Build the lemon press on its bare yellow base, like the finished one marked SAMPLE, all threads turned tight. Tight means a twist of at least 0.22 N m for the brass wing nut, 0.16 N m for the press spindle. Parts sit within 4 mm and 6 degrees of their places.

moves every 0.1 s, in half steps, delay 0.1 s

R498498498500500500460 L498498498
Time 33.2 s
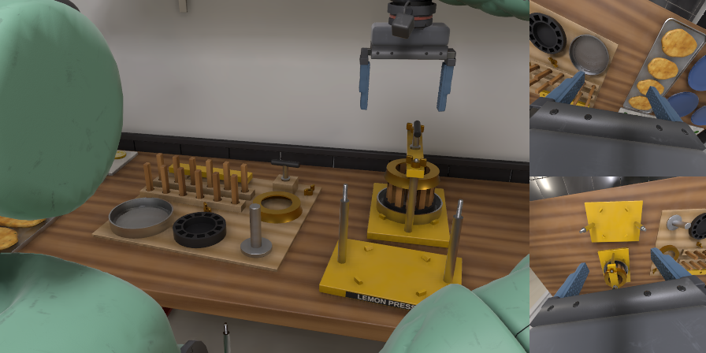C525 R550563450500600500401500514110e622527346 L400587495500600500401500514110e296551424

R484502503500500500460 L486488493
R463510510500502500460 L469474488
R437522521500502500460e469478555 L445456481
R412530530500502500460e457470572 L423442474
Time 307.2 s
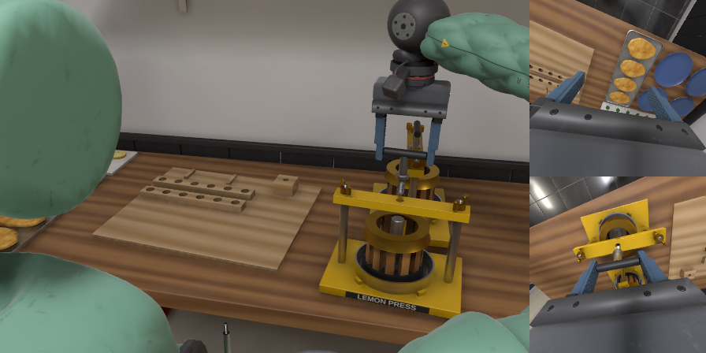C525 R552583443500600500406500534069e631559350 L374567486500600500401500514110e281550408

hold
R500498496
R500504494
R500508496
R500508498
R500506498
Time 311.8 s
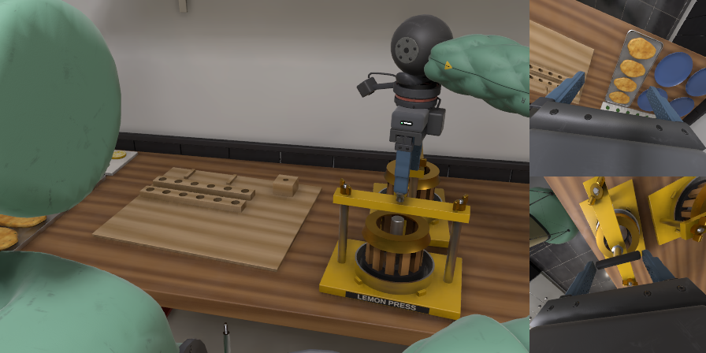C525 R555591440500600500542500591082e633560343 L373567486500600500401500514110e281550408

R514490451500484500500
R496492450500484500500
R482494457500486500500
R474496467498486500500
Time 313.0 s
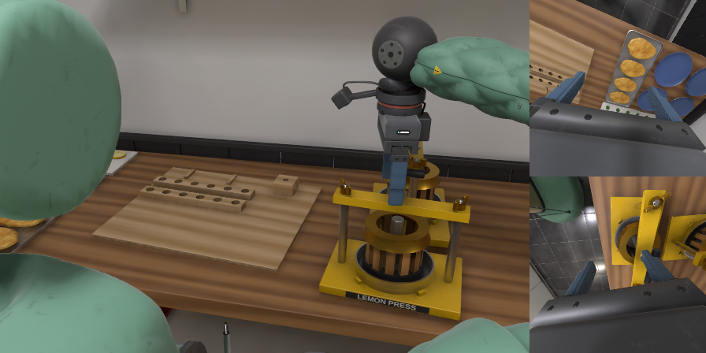C525 R544590432500600500508500600082e632559345 L374567486500600500401500514110e281550408

R529498529500486500500
R541498518502486500500
R546498506502484500500
R546498496500484500500e507508480
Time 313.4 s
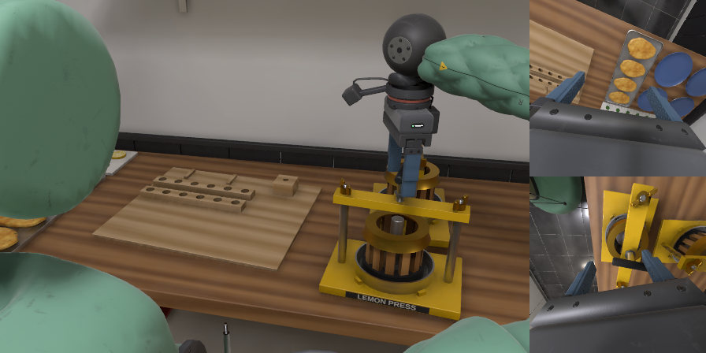C525 R552590437500600500495500600082e633561344 L373567486500600500401500514110e281550408

R545498484500486500500e509508470
R539498472502486500500
R520498461500486500500
R504498456500486500500
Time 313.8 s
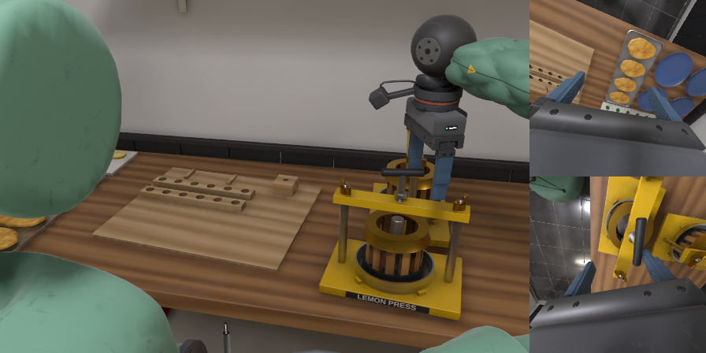C525 R560590432500600500484500599083e636564335 L374567486500600500401500514110e281550408

R486498463500484498500
R473498475500484498500
R467498486498484500500
R464498496498484500500
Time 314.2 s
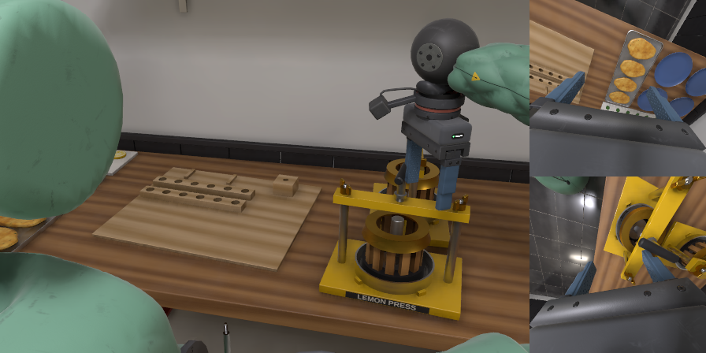C525 R556591427500600501474500597082e636565333 L374567486500600500401500514110e281550408

R463498510500484500500
R469496523500486500500
R484496533500484500500e488486543
R504498540500484500500e490490534
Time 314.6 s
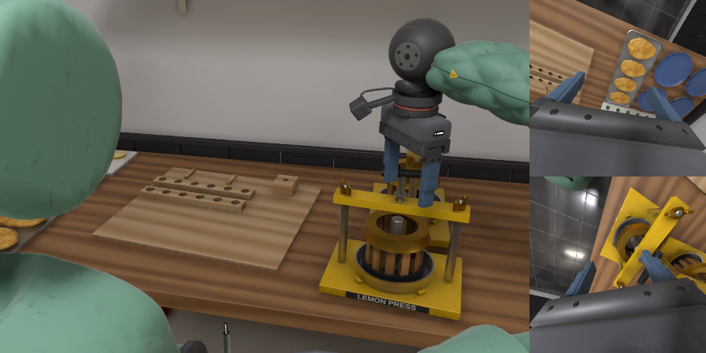C525 R550591430501600500463501593082e635563340 L374567486500600500401500514110e281550408

R520498539502486502500e493498524
R531498531502486502500
R541498520502484500500
R546498510500484498500
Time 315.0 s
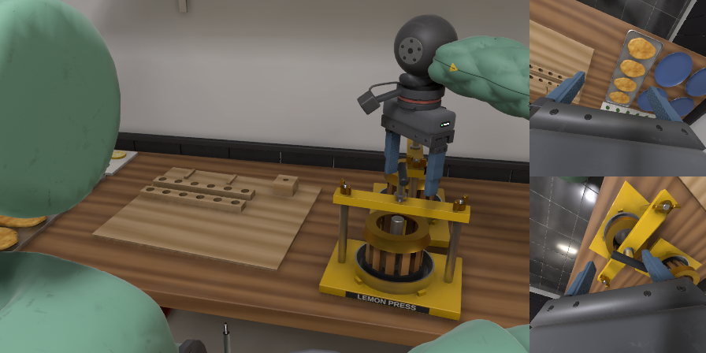C525 R556591439500600500451500587082e634562343 L373567486500600500401500514110e281550408

R546498496500486500500
R543498482500486500500
R527498469500486498500
R510498460500484498500
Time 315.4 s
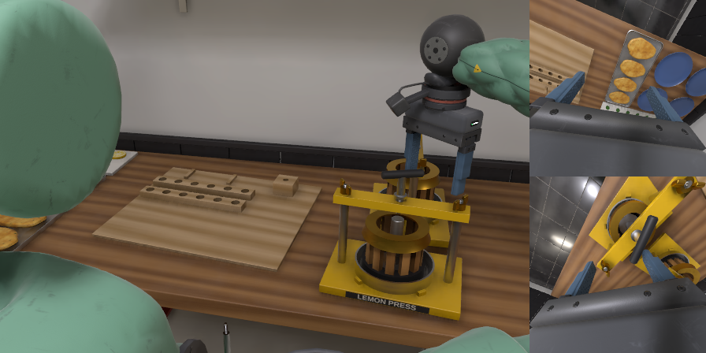C525 R564591436500600500441500581083e636565336 L374567486500600500401500514110e281550408

R494498462500484500500
R481498469500486500500
R471498479500484500500
R465498486500484500500e495488518
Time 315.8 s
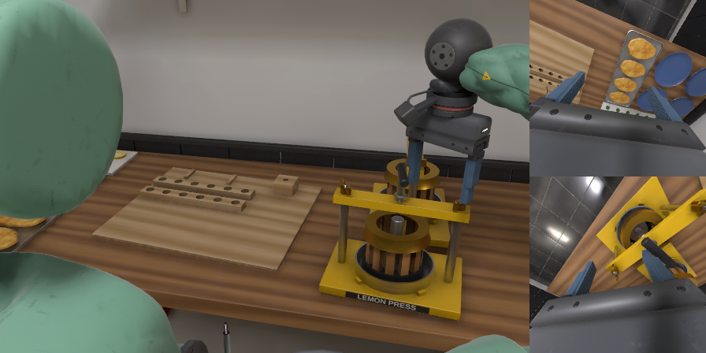C525 R561591430500600500432500573082e637566333 L374567486500600500401500514110e281550408

R462498502500484500500
R465496518500484500500
R474498533500484500500
R492498542500486500500
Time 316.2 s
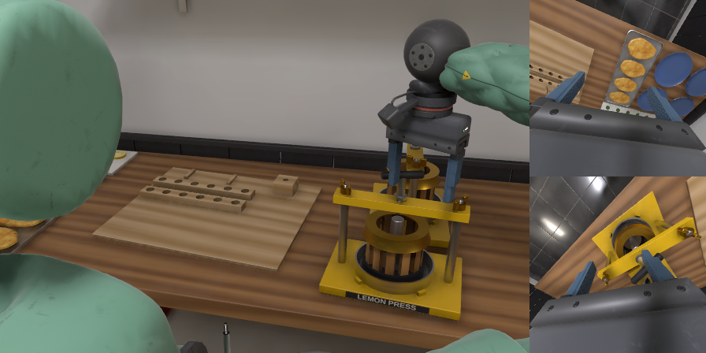C525 R555591432501600500425500566082e635564337 L374567486500600500401500514110e281550408

R508498542500484502500
R520498539500484500500
R531498531502486500500
R539498524502486500500
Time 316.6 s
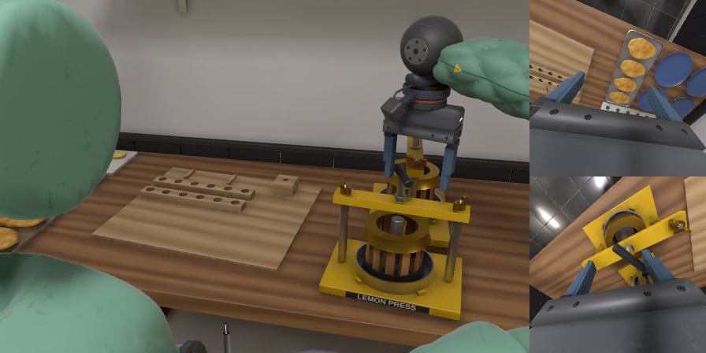C525 R557591441500600500417500556082e634563344 L374567486500600500401500514110e281550408

R544498508500486500500
R540498492500486500500e505504484
R531498475500484500500
R520496463500484498500
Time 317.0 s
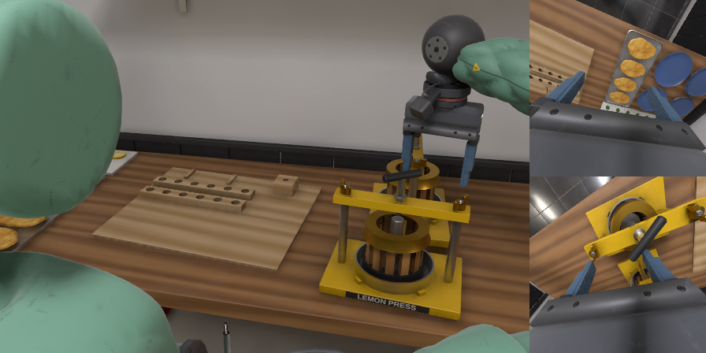C525 R567592442499600500411500545083e635565339 L374567486500600500401500514110e281549408

R504498462500486498500
R490498465500484500500
R477498471500484500500
R467498478500484500500
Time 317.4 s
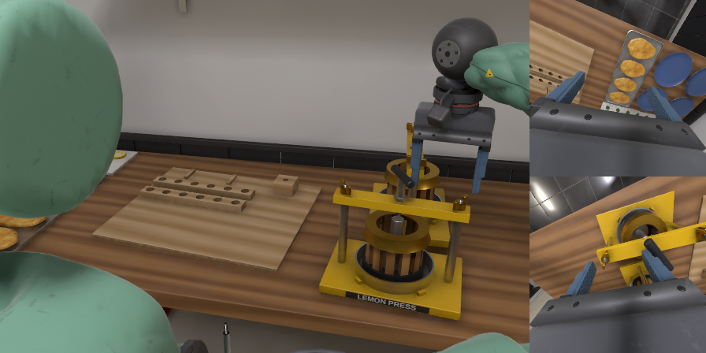C525 R567592435500600500407500536082e636567334 L374567486500600500401500514110e281550408

R460498494500484500500
R459498512500484500500
R467498528500486500500
R478498539500486500500e486486551
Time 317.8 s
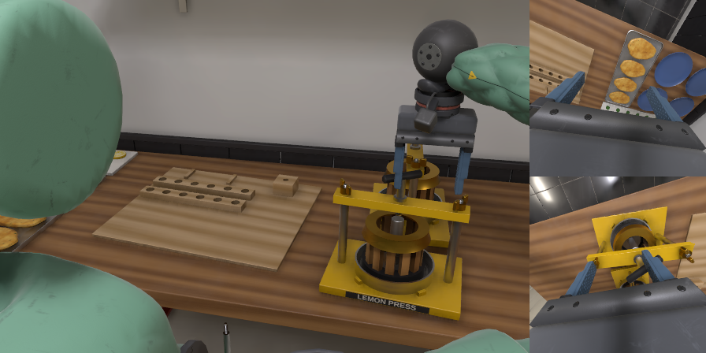C525 R558592437500600500403500523082e635565340 L374567486500600500401500514110e281550408

R490496536500490500500e488486539
R499496526
R503496514
R500498506
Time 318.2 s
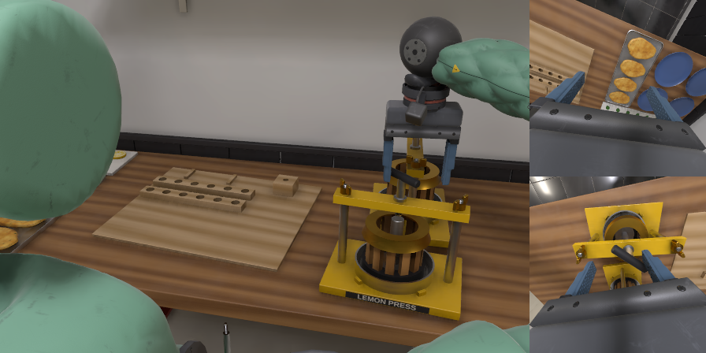C525 R557592443500600500402500518082e633563345 L374567486500600500401500514110e281550408

R488496501
R476496499
R472498499
R476502497
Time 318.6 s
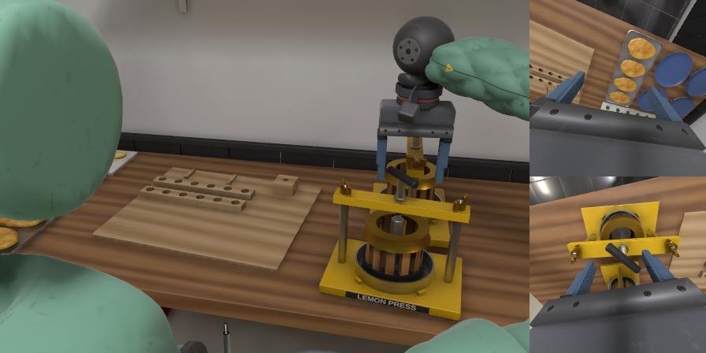C525 R553592444500600500402500519082e632563348 L374567486500600500401500514110e281550408

R484500497
hold
R500498496
R500498496500500500460
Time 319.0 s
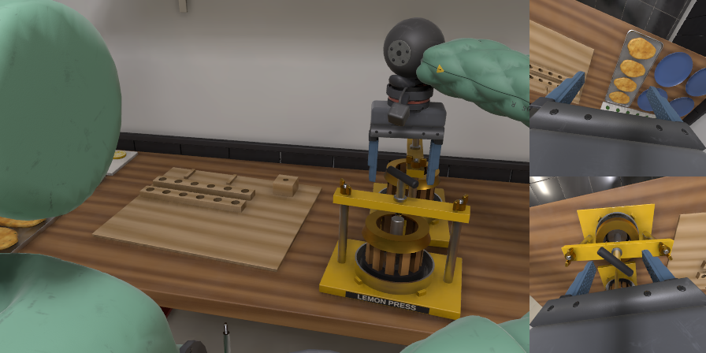C525 R551593443500600500402500519082e632563349 L374567486500600500401500514110e281550408

R500498498500500500460
R500498498500500500460
R500498498500500500460
R498496498500500500463
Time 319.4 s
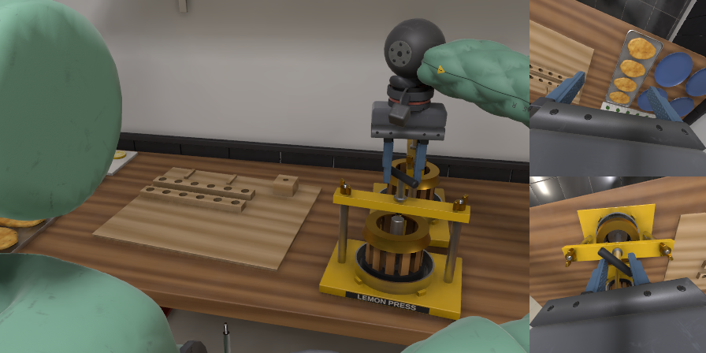C525 R552593443500600500402500519029e632563349 L374567486500600500401500514110e281550408

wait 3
R498496498
hold
hold
R498496498502536500500
R498496498502574500500e496490508
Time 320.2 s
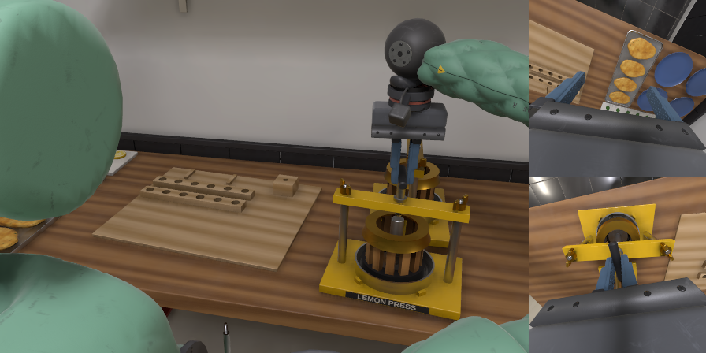C525 R552593443501600500403501523013e632563349 L374567486500600500401500514110e281550408

R498496498500586500500
R496496498500586500500
R496496498500588500500
R496496498500582500500e496492510
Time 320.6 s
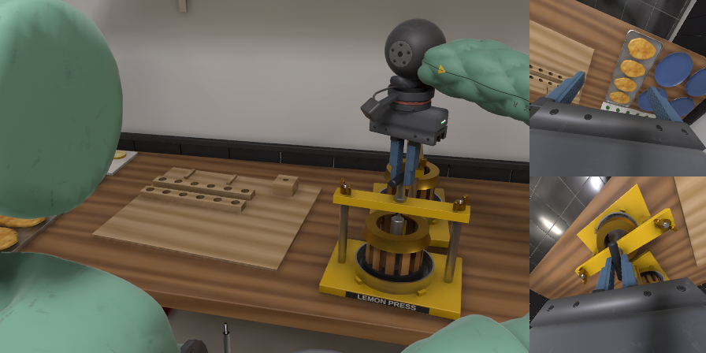C525 R552593443501600500436500577013e632561349 L374567486500600500401500514110e281550408

R496496498502562500500
R496496500502540500500
R496496500500532502500
R496496500500530502500
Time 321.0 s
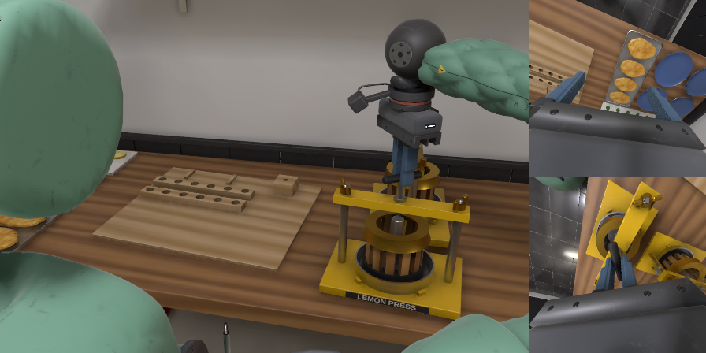C525 R552593443501600500471500596013e632560348 L374567486500600500401500514110e281550408

R496496500500530500500
R496494500502530500500
R496494500502530500500e496492508
R496494500500530500500
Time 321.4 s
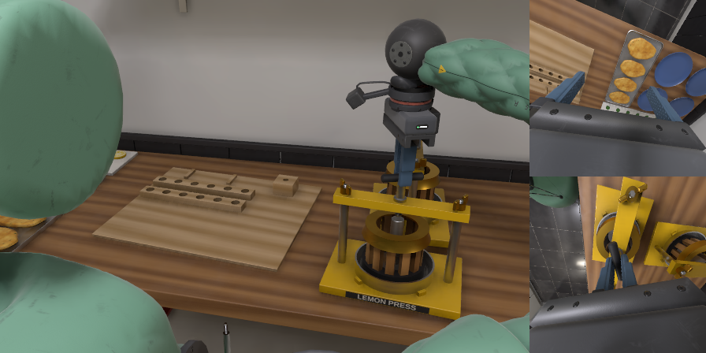C525 R552593443500600500496500600013e632560348 L374567486500600500401500514110e281550408

R496494500500530500500
R496494500502528500500
R496494500502522500500
R496494500502514500500
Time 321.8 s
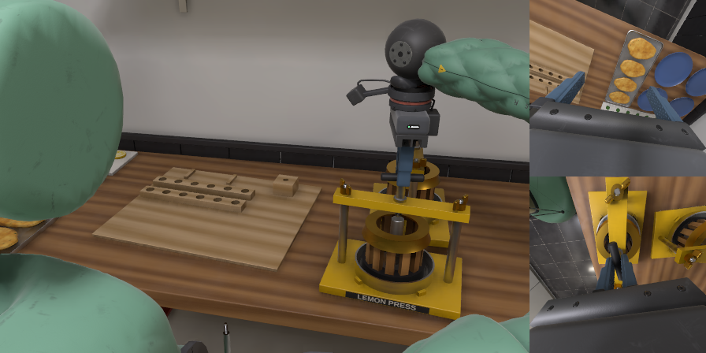C525 R552593443500600500515500599013e632559348 L374567486500600500401500514110e281550408

R496494500502512500500
R496494500502512500500
R496494500502510500500
R498496498500496500500
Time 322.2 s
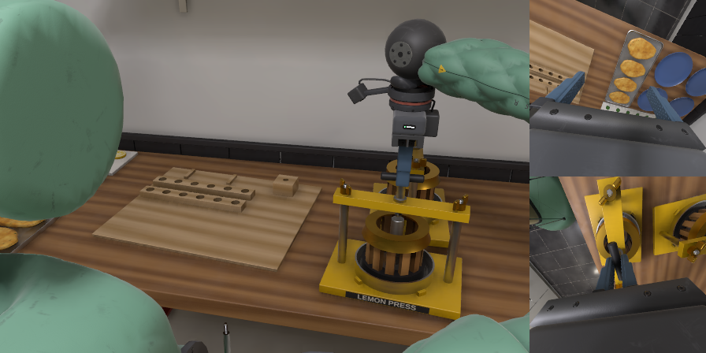C525 R552593443500600500525500597013e632560348 L374567486500600500401500514110e281550408

hold
hold
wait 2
R498496498500498500523
hold
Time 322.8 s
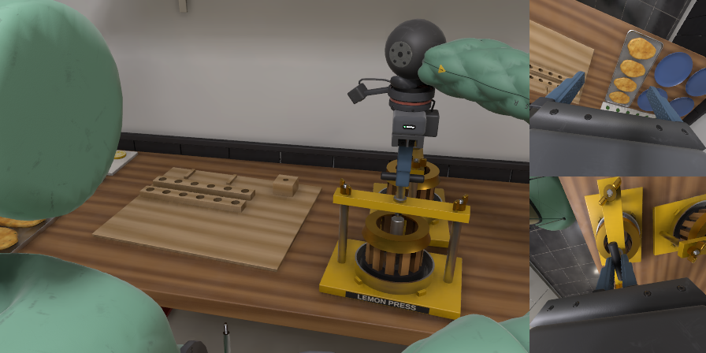C525 R552593443500600500524500597013e632560348 L374567486500600500401500514110e281550408

hold
hold
hold
hold
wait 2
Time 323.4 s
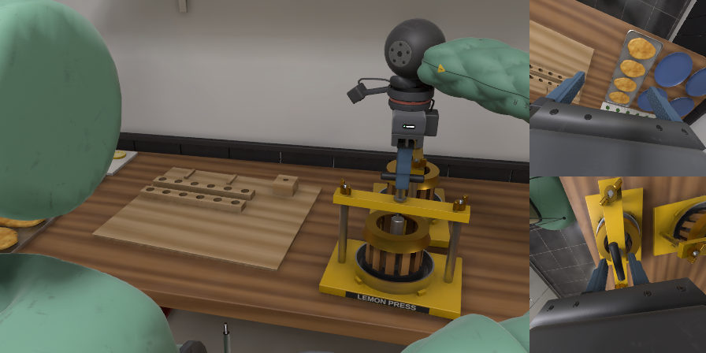C525 R552593443500600500523500597036e632560348 L373567486500600500401500514110e281550408

R500474498
R498452498
R490450494500494500500
R482462489500488500500
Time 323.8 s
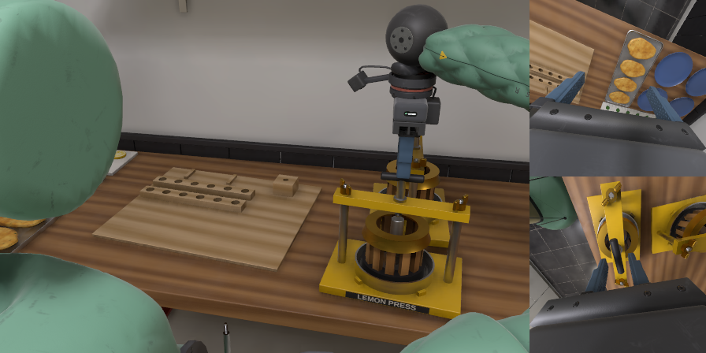C525 R551586443500600500521500598036e631558349 L374567486500600500401500514110e281550408

R475472485500478500500
R467482480500470500500e491486518
R461488478500466500500
R459488476500464500500
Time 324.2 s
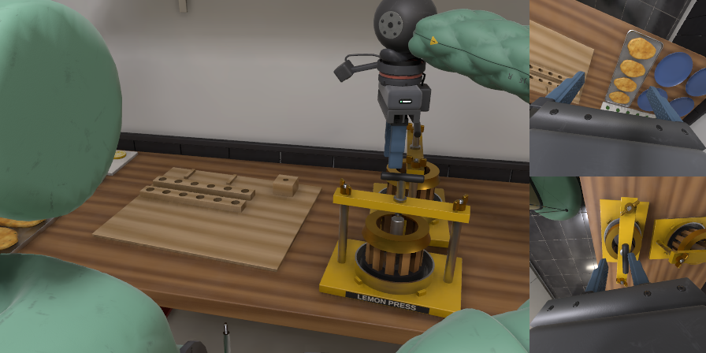C525 R545582440500600500504500600036e630555350 L374567486500600500401500514110e281550408

R457488476500464500500
R457488476500466500500
R459486478500466500500
R461488478500466500500
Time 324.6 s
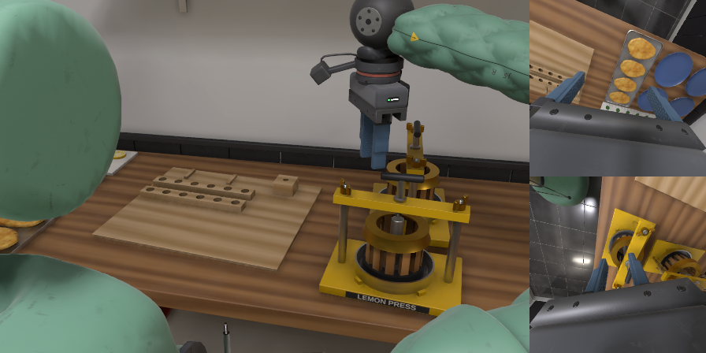C525 R535579434501600500473500596036e628553355 L373567486500600500401500514110e281550408

R467490480500472500500e489488522
R473492485500478500500
R482494489500484500500
R492496494500492502500
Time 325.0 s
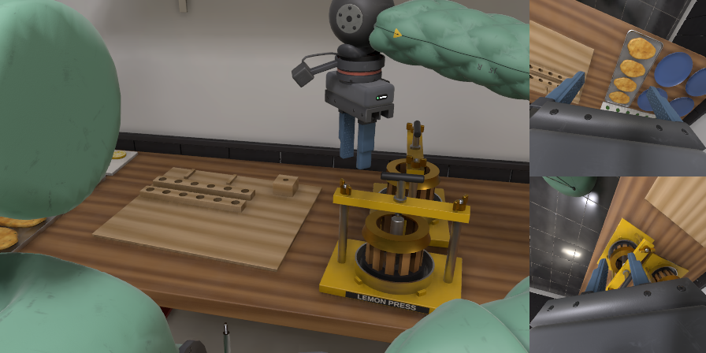C525 R529578431501600500456500590036e627551357 L373567486500600500401500514110e281550408

R498496496
R500496496500498500500
hold
hold
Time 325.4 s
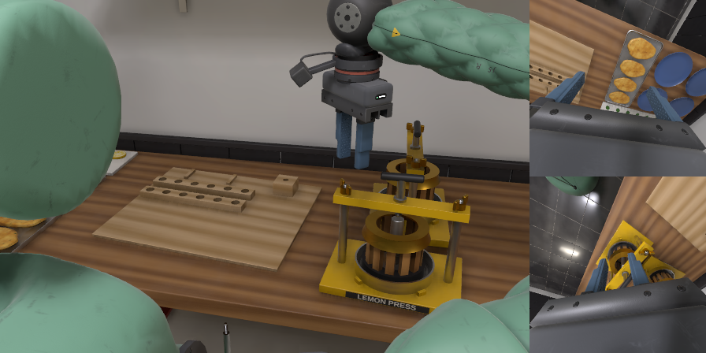C525 R528578431501600500455500589036e627551357 L373567486500600500401500514110e281550408

hold
hold
R500498498
hold
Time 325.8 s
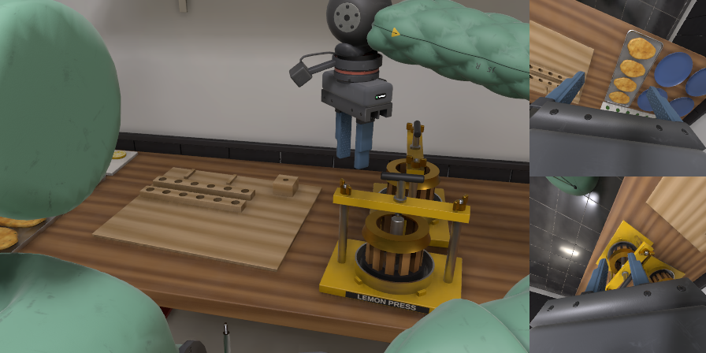C525 R528578431501600500455500589036e627551357 L373567486500600500401500514110e281550408

hold
hold
hold
hold
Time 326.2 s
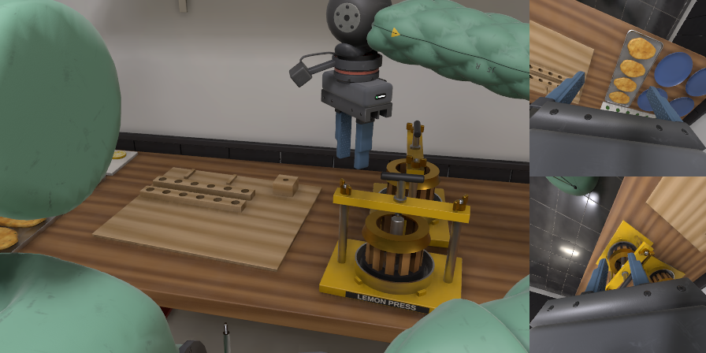C525 R528578431501600500455500589036e627551358 L373567486500600500401500514110e281550408

done
